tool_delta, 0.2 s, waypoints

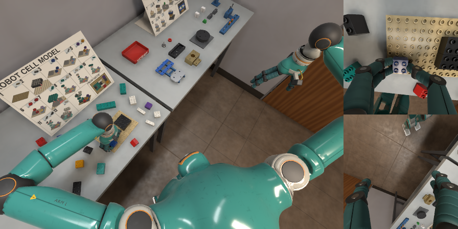R 464 531 411, 0 100 1, -100 0 8, 126, tips 0 -75 146, 12 74 147, -12 74 147. L -182 847 249, -2 100 -2, 53 3 85, 25, tips 0 20 145, 12 -22 146, -12 -22 146. Base. Camera 875, 11 89 44, 99 -12 0

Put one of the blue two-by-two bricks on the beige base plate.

R500501500 L499500508500500500485t500469484i500527489m500527489 B500500500
